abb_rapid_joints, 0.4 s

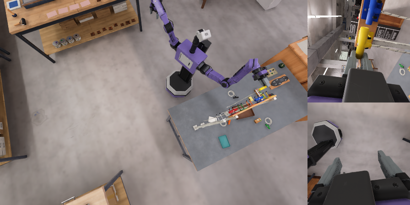R joints 159 7 -112 76 154 132 24, 77 -612 452, 0 0 -100, 0 -100 0, 94. L joints 159 78 119 83 -123 -126 -52, 111 729 679, 33 94 -9, -3 -8 -100, 16. Torso joints 644. Base. Camera 1040 404 1635, -18 -20 -96, -73 69 -1
T_ROB_R: MoveAbsJ [159.0,6.6,-111.9,76.2,154.1,132.3,24.0], vmax, fine, tool0;
T_ROB_R: g_MoveTo 94.0;
T_ROB_L: MoveAbsJ [158.9,78.0,119.3,83.1,-122.8,-125.9,-52.2], vmax, fine, tool0;
T_ROB_L: g_MoveTo 16.4;
Set_torso [643.9];
Set_base [0.0,0.0,0.0];

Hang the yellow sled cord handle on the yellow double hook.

T_ROB_L: MoveAbsJ [160.4,76.9,119.5,80.2,-123.9,-125.0,-54.8], vmax, fine, tool0;
T_ROB_L: g_MoveTo 0.4;
